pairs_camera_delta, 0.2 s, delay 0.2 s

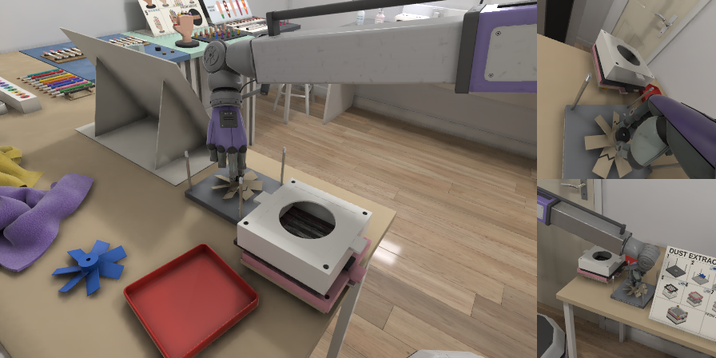R -69 -14 700, -5 81 58, 16 58 -80, 16, tips 14 31 121, 23 63 123, 6 61 122, -8 29 64, -17 31 56. Base. Camera 1216, 5 -81 -58

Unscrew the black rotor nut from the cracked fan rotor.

position x=+1 y=+0 z=+0 rotation rx=+0.1 ry=-1.1 rz=-1.5 grip=-15 thumb thumb_x=+6 thumb_y=+20 thumb_z=-9 index index_x=-2 index_y=-14 index_z=-4 middle middle_x=+0 middle_y=-7 middle_z=-3 ring ring_x=+0 ring_y=+0 ring_z=-1 little little_x=+1 little_y=+0 little_z=+0 | base forward=+0 left=+0 turn_left=+0.0
